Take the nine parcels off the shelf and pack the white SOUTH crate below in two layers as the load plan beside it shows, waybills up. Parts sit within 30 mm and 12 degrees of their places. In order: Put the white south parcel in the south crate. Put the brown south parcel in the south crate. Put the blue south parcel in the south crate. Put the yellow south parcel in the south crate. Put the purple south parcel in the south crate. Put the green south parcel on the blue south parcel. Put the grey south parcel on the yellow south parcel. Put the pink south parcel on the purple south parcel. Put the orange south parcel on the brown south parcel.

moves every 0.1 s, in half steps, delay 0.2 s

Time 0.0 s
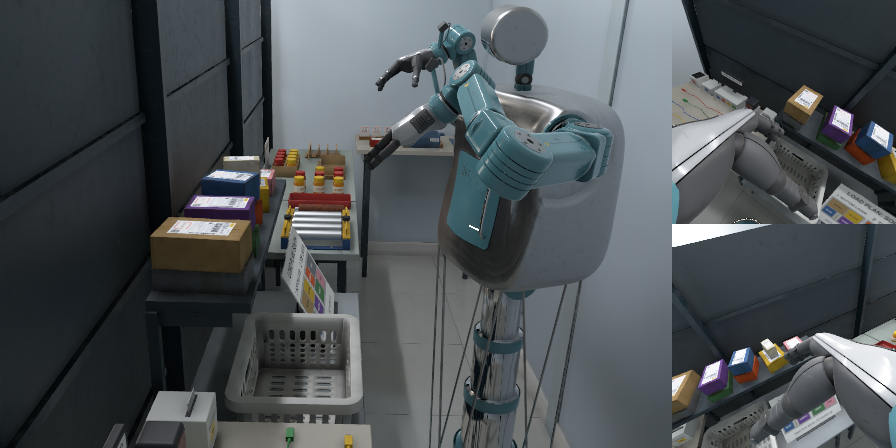C520 R550565698453559435425512565096t515488623i521606624m504606625e617598735 L534582581465562570569466564096t515512623i521394624m504394625e575567497

hold
Rt500499499i500502499
Rt500492497i500509496m500505498
Rt499485492i500518490m500512493
Rt500481488i500521486m500520486
Rt501484487i500516488m500514489
Rt499490490i500509490m500510491
Rt500496495m500506495
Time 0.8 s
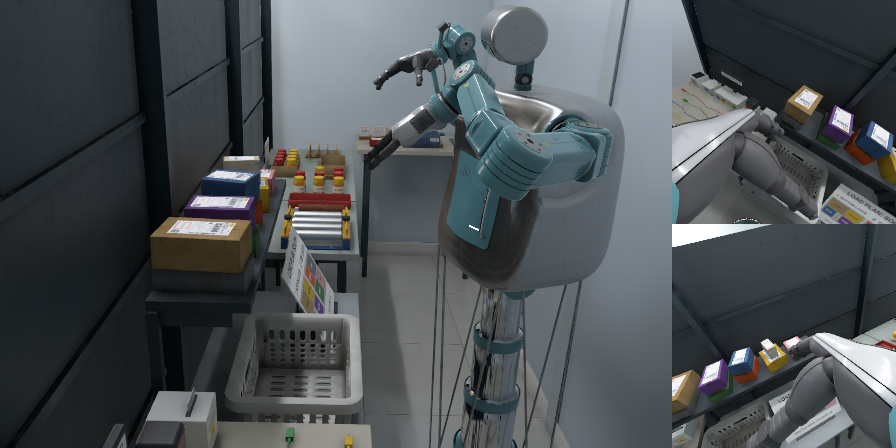C520 R550565698453559435425512565096t515468612i521625613m504624613e617598735 L534582581465562570569466564096t515512623i521394624m504394625e575567497

Rt500498498
Rt501500500i500499501m500501500
R486504502504496500500t500506506i500493506m500493506 L501500488
R466508502510492499500t500512510i500488510m500488510 L501500470
R438514503516486496500t500512509i500487510m500488510 L502500445
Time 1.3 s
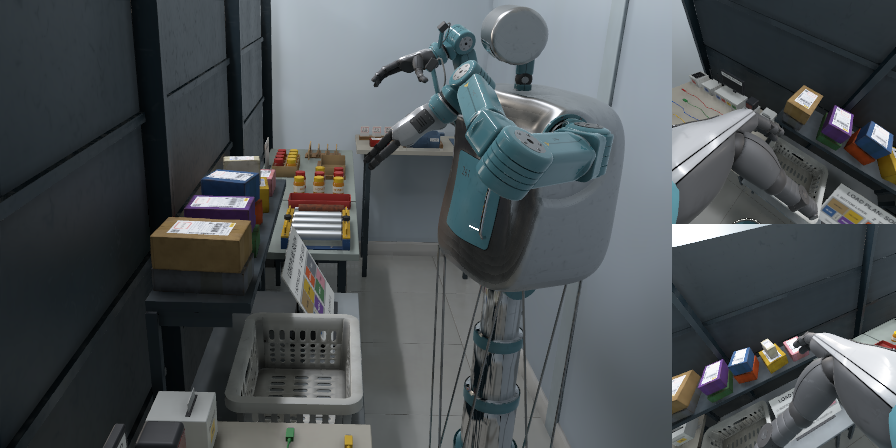C520 R549565698454560435424511564096t515465608i521627610m504628611e616598735 L534582580465562570569466564096t515512623i521394624m504394625e576567496

R412522506524482495500t500509506i500494504m500494504 L503500421
R396526505528478495500t500504503i500498501m500499500e440464525 L504502405
R390530504530476497500t500500499i500495502m500497500e436464523 L503502399
R388530502530476497500t500493495i500498501m500498501e432456520 L503500397
R390532502532476497500t500499499i500499501m500498502e429454516 L505500399
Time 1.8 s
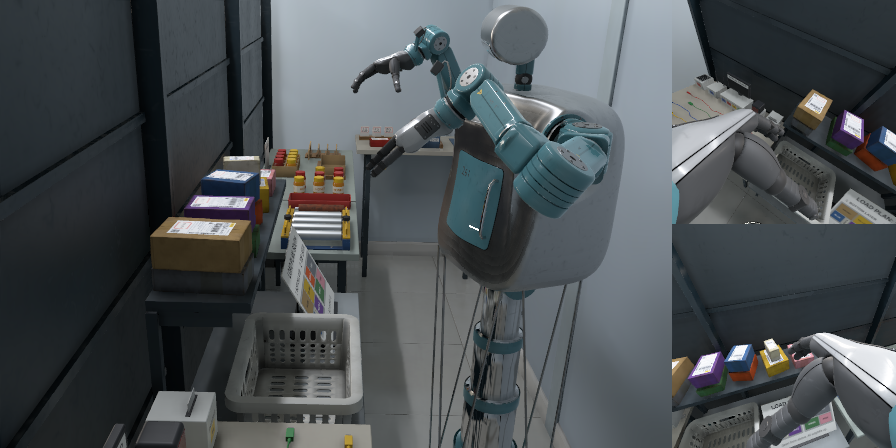C520 R530570700466573441415504553096t515478618i521616618m504617619e604591741 L534582562465562570569466564096t515512623i521394624m504394625e597573482

R389532500532476497500t500504503m500501500e421454511 L505500397
R389532500530476497500t500511505i500494502m500498500 L503500397
R387530500530476497500t500500499i501500500m500499500 L503500397
R388530502530476497500t500500499i500501500m500501500 L503500399
R388532502532476497500t500504501i500497501m500499500 L503500399
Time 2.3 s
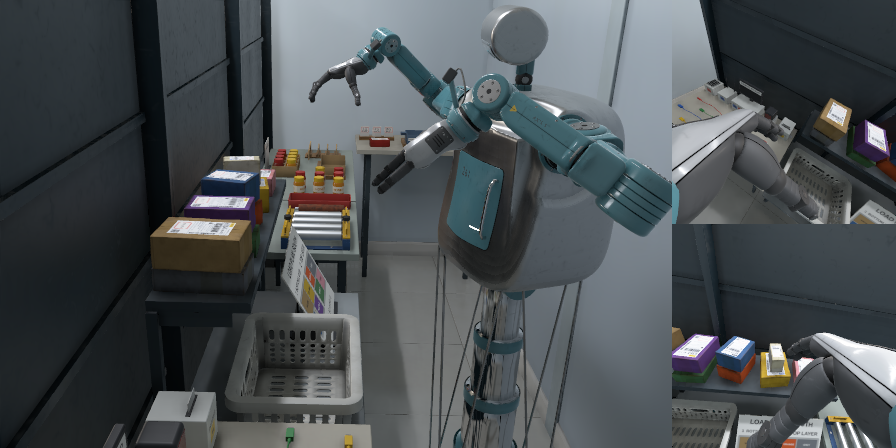C520 R501579701482588457405496532096t515481619i521611620m504615620e583579743 L535582535465562570569466564096t515512623i521394624m504394625e624575477

R389532500532476497500t500499500i500501499m500500501 L503502401
R387532500530476497500t500500501i500499500m500499500 L504502409
R387532500530476497500t500504502i500497501m500497501 L504500423
R387532500530476497500t500499499i500502499m500501500 L502500441
R389530500532476497500m500501500e405478440 L501500458
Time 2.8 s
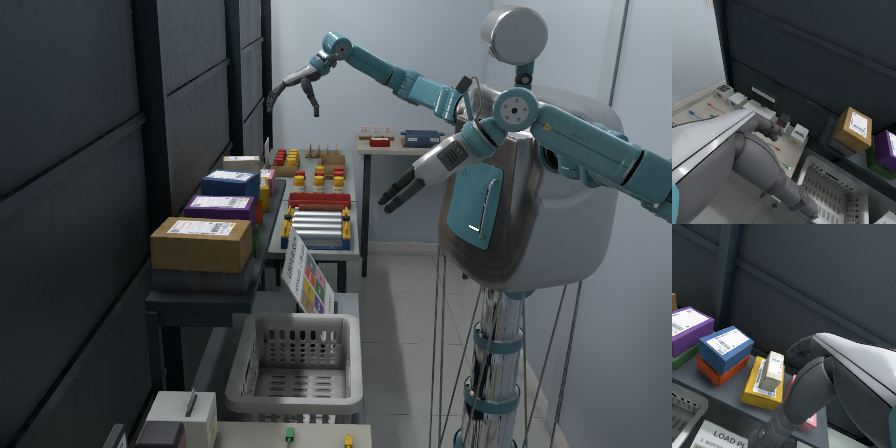C520 R472588702494598480400495508096t515480619i521612620m504614620e558571736 L537582510465562570569466564096t515512623i521394624m504394625e637573478

R398528501530478497500i500504499e415478437 L501500476
R409524500526480497500e424482434 L501500490
R430520500520484498500
R450512501514490500500
R470506501508494501500
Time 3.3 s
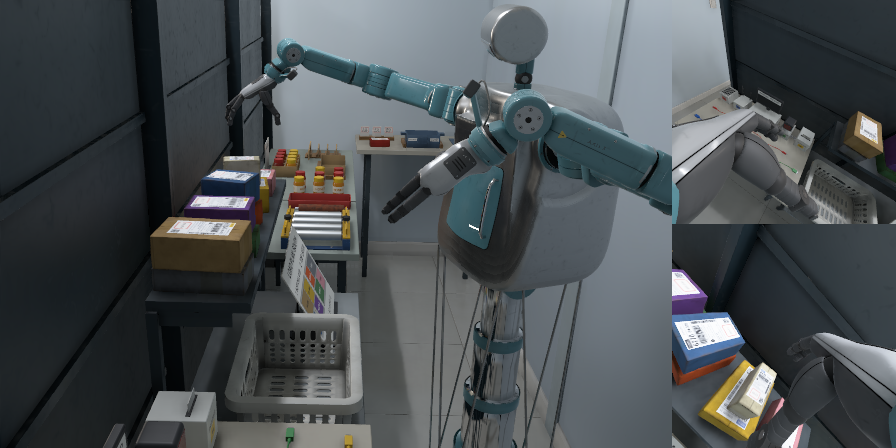C520 R445596703500600505401501486096t515480618i521615619m504614620e536567719 L537582502465562570569466564096t515512623i521394624m504394625e638573478

hold
R498500500
hold
hold
R500504500e498512500 L498506500
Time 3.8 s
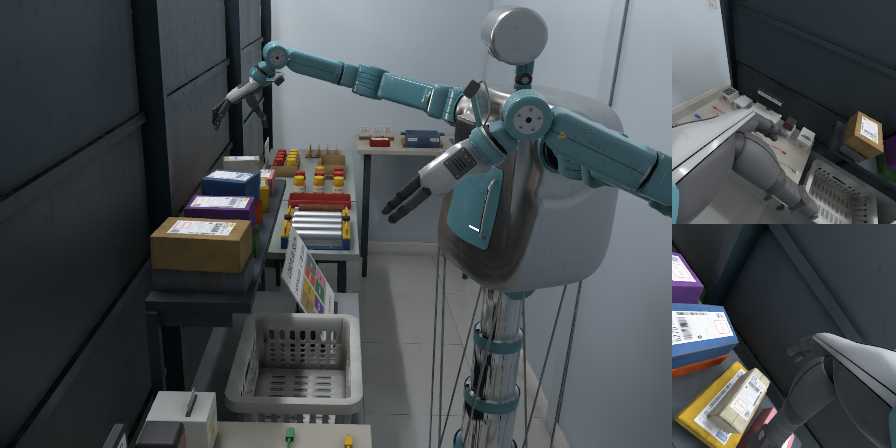C520 R441597703500600509401501483096t515480618i521614619m504614620e533566716 L537582502465562570569466564096t515512623i521394624m504394625e638573478

R500518500e494540497 L498520500e500518500
R500536500e491566495 L500536500e498538500
R498550500e489580493 L500548500e500550500
R498556500e491582493 L500556498e502550500
R500556500e491580493 L500556498e504548500
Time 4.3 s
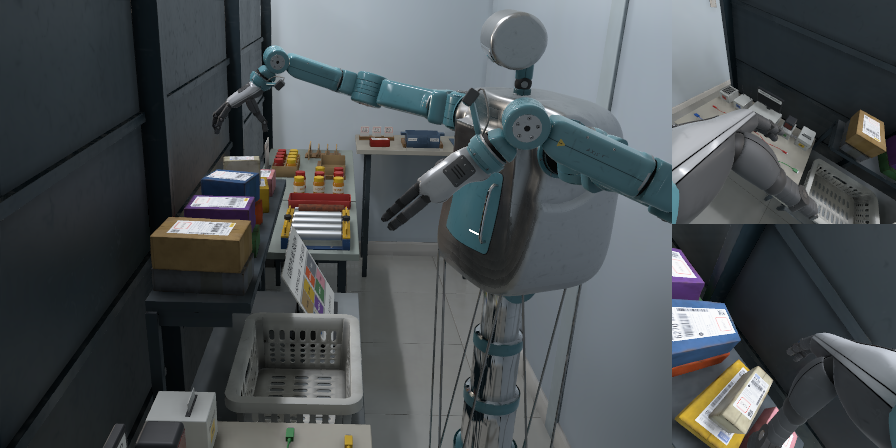C520 R441604703500600509401501483096t515479618i521614619m504614620e531578715 L537589502465563570568466564096t515512623i521394624m504394625e638580478

R500550500e491574493 L500550500e502546500
R500538500e489566489 L500538502e496546498
R500522500e489554487 L500524500e494540499
Re493530487 L500508500e496520498
Le498502500
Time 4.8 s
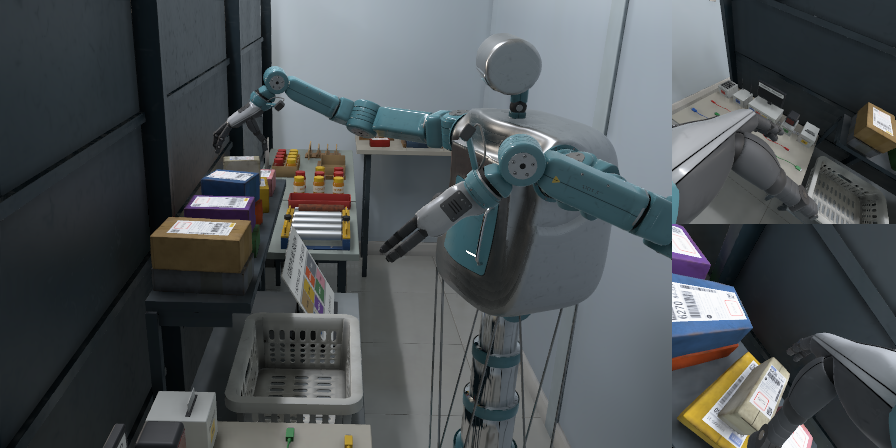C520 R441615703500600509401501483096t515479618i521614619m504614620e529597713 L537601502465563570569466564096t515512623i521394624m504394625e638592478

hold
hold
R500502500
R500508500t500500501i500498501
R500524502500502500500t500503502i500496502m500499501
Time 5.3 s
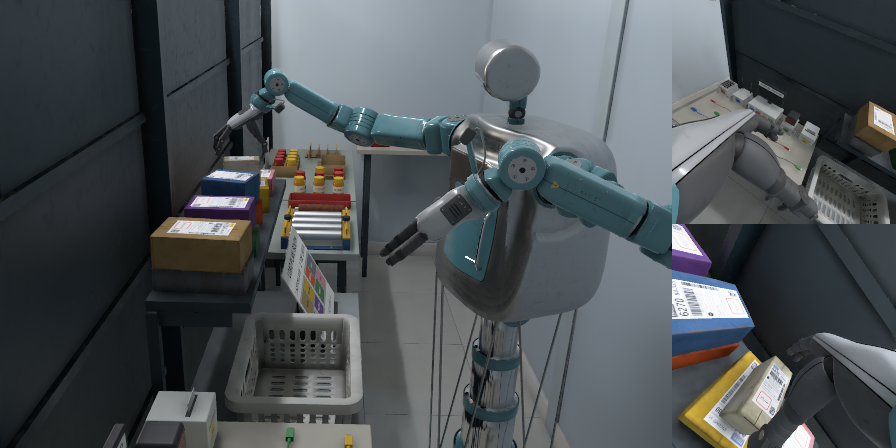C520 R441615703500600509401501483096t515479618i521614619m504614620e528598712 L537601502465563570569466564096t515512623i521394624m504394625e638592478

R500534502t500501501i500497502
R500534502t500503502i500497502m500496503
R500526500t500504501m500499500
R500514500t500502501m500498501
Rt500501501
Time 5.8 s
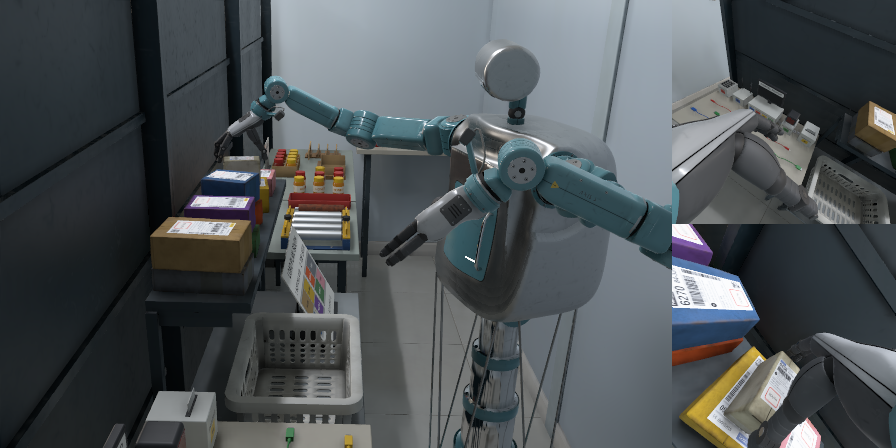C520 R441622703500600509401501484096t515482620i521611622m504612622e530601713 L537601502465563570569466564096t515512623i521394624m504394625e638592478

hold
Rt500503502i500494503m500496502
Rt500506503m500495503
Rt500501500i500499500m500495502
Rm500495501
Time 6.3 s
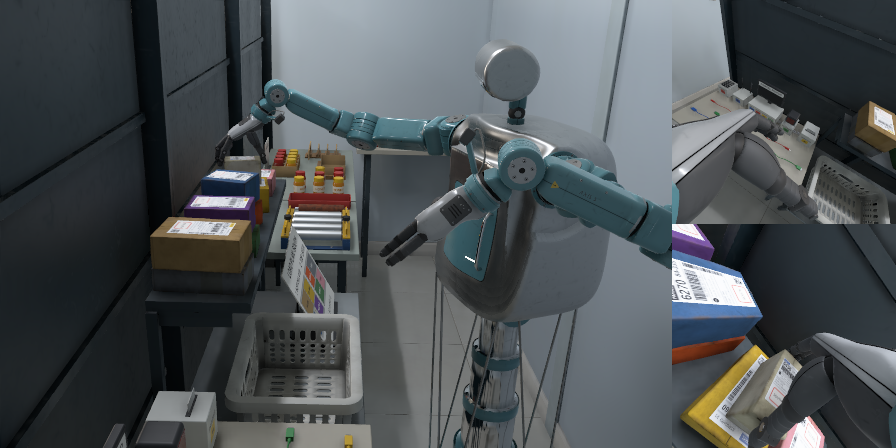C520 R441623703500600509401501484096t515483621i521609623m504609624e530601714 L537601502465562570569466564096t515512623i521394624m504394625e638592478

Rm500495500
Rm500495500
Rt500503501i500499500m500499500
Rt500509503i500496502m500499501
Rt500514504i500493503m500497501
Rt500514504i500491503m500494501
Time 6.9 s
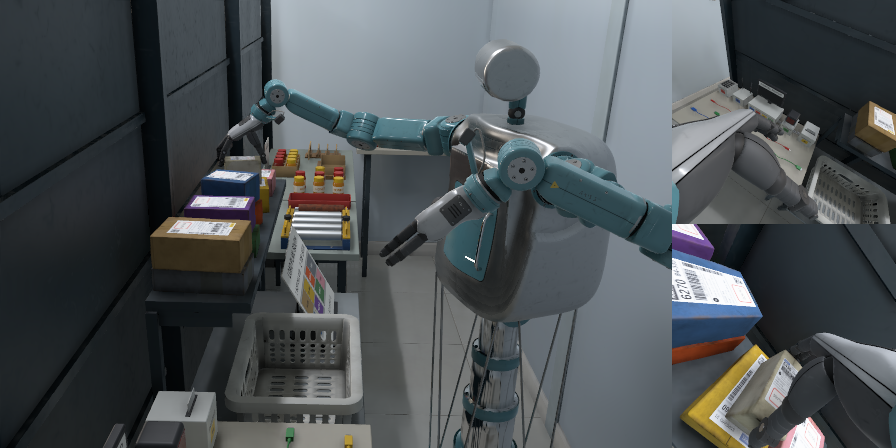C520 R441623703500600509401501484096t515484621i521608623m504604625e530602714 L537601502465562570569466564096t515512623i521394624m504394625e638592478

Ri499490503m500493500
hold
Rt501514503
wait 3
R500500500t500511503i500491503
R500496500
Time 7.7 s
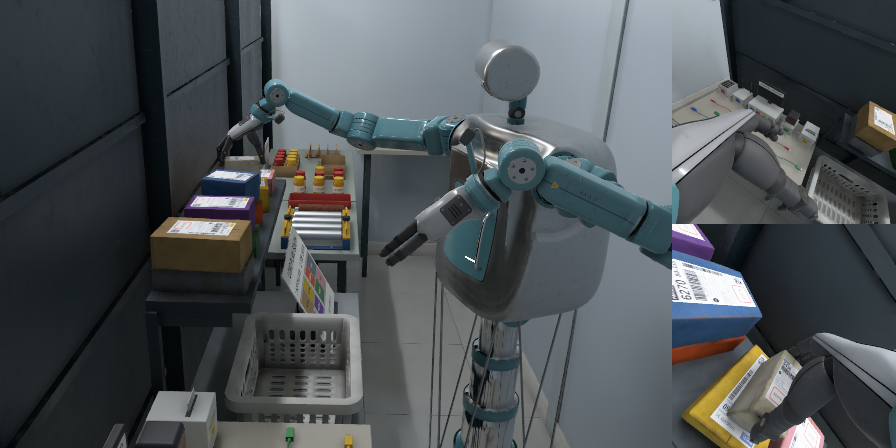C520 R441623703500600509401502484096t515488623i521608623m504604625e530601713 L537601502465562570569466564096t515512623i521394624m504394625e638592478

R500492500
R500486500
R500482500
R500484500
R498490500
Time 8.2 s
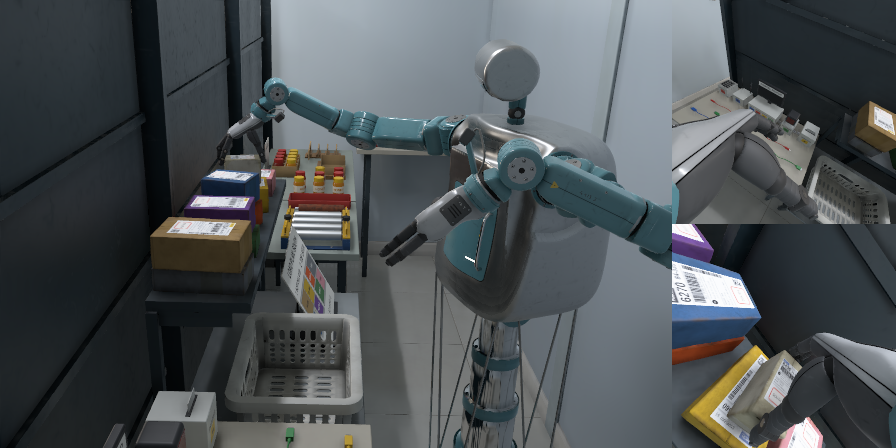C520 R441621703500600509401501484096t515485622i521607624m504603625e529600713 L537601502465563570569466564096t515512623i521394624m504394625e638592478

R498494500
hold
hold
hold
R515490490t499516503
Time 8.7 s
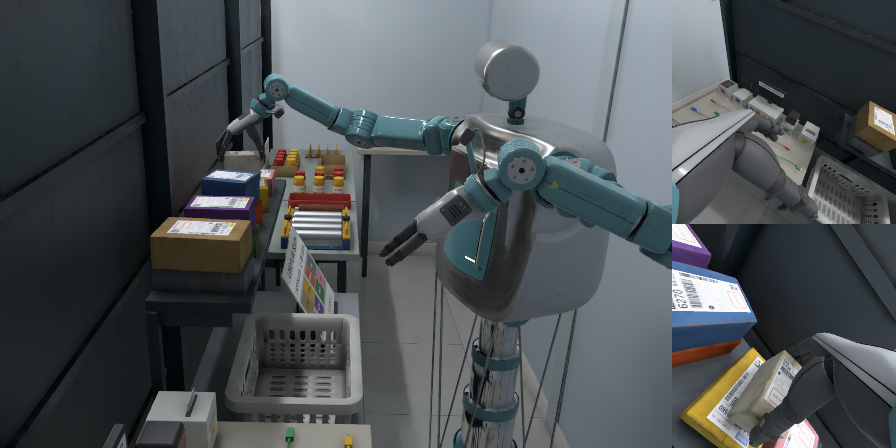C520 R441619704500600509401501484096t515485622i521607624m504603625e529600713 L537601502465563570569466564096t515512623i521394624m504394625e638592478

R532480478500502500500t499517504i500490503m501493501
R554480464498504500500
R575488452496504500500t500516503
R586500444496504500500m500493501
R588508440498504500500
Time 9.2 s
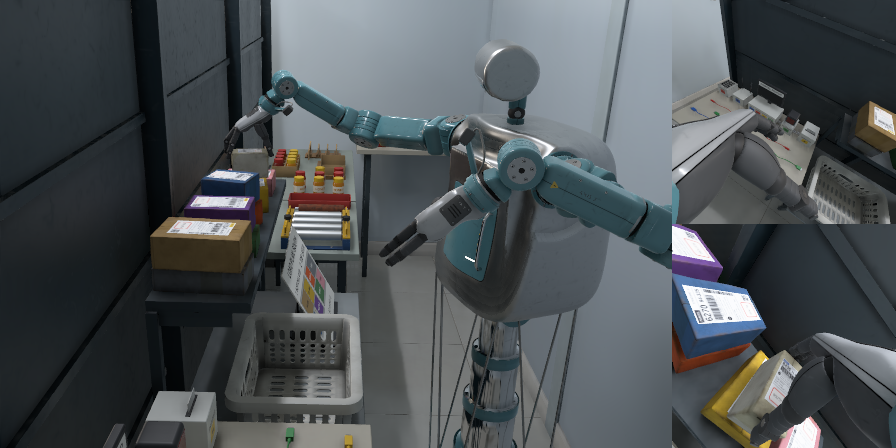C520 R451615696499600508401500486096t514486622i522607624m504603625e534601719 L537601502465562570569466564096t515512623i521394624m504394625e638592478

R586518440498506500500
R584528439498506498500
R580542439498506498500t500513503i499488503m500491501
R572552440498506498500e522498516
R562564443498506498500
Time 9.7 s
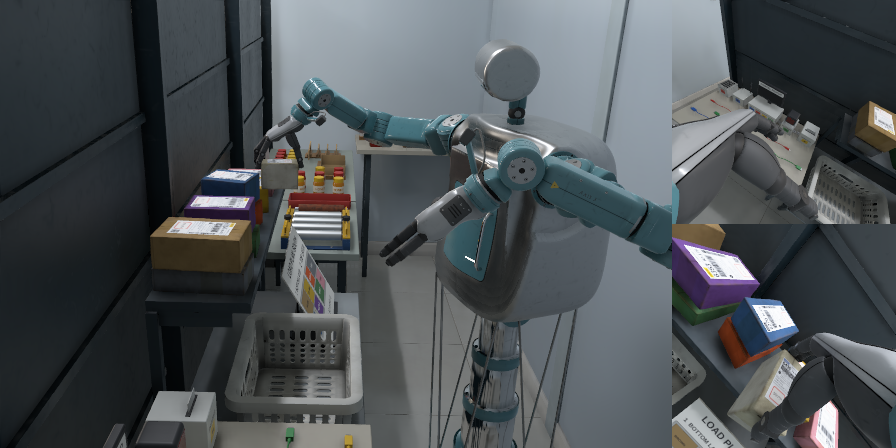C520 R473621680499600507400499491096t515488623i522607623m504604626e544603728 L537601502465562570569466564096t515512623i521394624m504394625e638592478

R554572444498506496500
R546580445498504496500
R539584448498504498500t501516503i499492502
R535588450498504498500
R533590452498504496500
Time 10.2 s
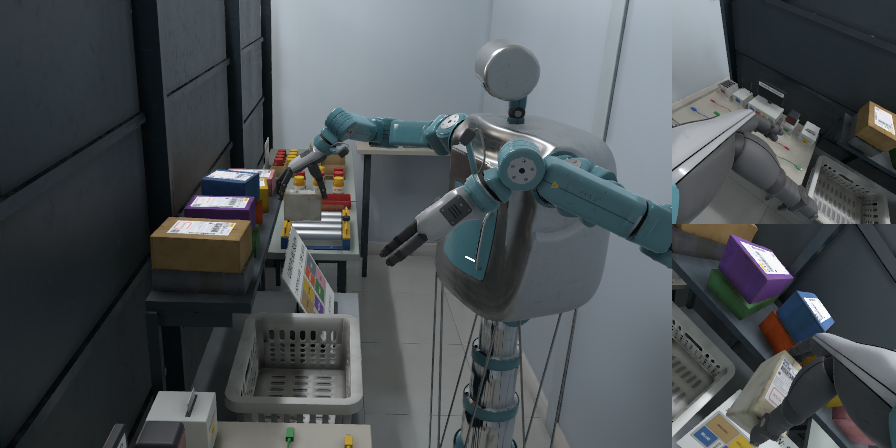C520 R487641666500600506400501496096t515487622i521605624m504603626e546608728 L537601502465563570569466564096t515512623i521394624m504394625e638592478

R535590454498504496500
R536590458498506498500t498513502i500489503m500490500
R540590459498506500500
R544590461498504500500
R548588465498504500500e508550477
